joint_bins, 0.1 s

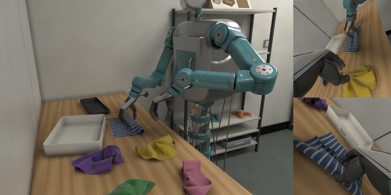R joints 21 12 -42 97 1 -80 43, 432 -82 33, -16 0 -99, 99 0 -16, 38, tips 15 21 124, 21 74 125, 4 74 125. L joints 16 63 -30 124 62 -55 -6, 382 242 153, 0 0 -100, -67 74 0, 29, tips 15 -25 124, 21 -69 126, 4 -69 125. Torso joints 377. Base. Camera 800 1097 532, -36 -89 -29, -92 38 -2

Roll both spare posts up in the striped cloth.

134 125 131 120 137 122 123 61 128 128 128 128 128 128 129 127 129 128 128 128 128 128 128 128 77 128 128 128 128 128 128 128 128 128 128 128 128 128
